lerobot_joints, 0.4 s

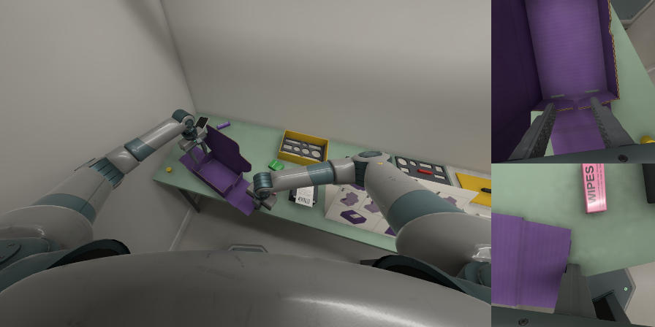R joints 55 22 -106 110 -132 77 -47, 382 -50 12, 0 0 -100, -59 -81 0, 0. L joints 44 35 -55 83 58 -89 -89, 616 268 79, -3 -6 -100, -81 59 -1, 60. Torso joints 895. Base. Head 3 57. Camera 122 3 807, 54 3 -84, 5 -100 0
{"right_j1.pos": 54.9, "right_j2.pos": 22.2, "right_j3.pos": -105.9, "right_j4.pos": 109.9, "right_j5.pos": -131.7, "right_j6.pos": 77.2, "right_j7.pos": -46.7, "right_grip.pos": 0, "left_j1.pos": 44.0, "left_j2.pos": 35.3, "left_j3.pos": -55.2, "left_j4.pos": 83.4, "left_j5.pos": 57.7, "left_j6.pos": -88.5, "left_j7.pos": -89.2, "left_grip.pos": 47, "t1.pos": 895.3, "forward.pos": 0.0, "left.pos": 0.0, "turn_left.pos": 0.0, "pan.pos": 2.8, "tilt.pos": 57.2}

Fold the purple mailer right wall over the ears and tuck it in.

{"right_j1.pos": 56.1, "right_j2.pos": 20.8, "right_j3.pos": -104.8, "right_j4.pos": 109.5, "right_j5.pos": -129.8, "right_j6.pos": 78.2, "right_j7.pos": -46.9, "right_grip.pos": 0, "left_j1.pos": 43.7, "left_j2.pos": 34.7, "left_j3.pos": -55.7, "left_j4.pos": 81.8, "left_j5.pos": 57.5, "left_j6.pos": -87.8, "left_j7.pos": -89.9, "left_grip.pos": 48, "t1.pos": 894.4, "forward.pos": -0.1, "left.pos": 0.0, "turn_left.pos": 0.0, "pan.pos": 2.8, "tilt.pos": 57.2}
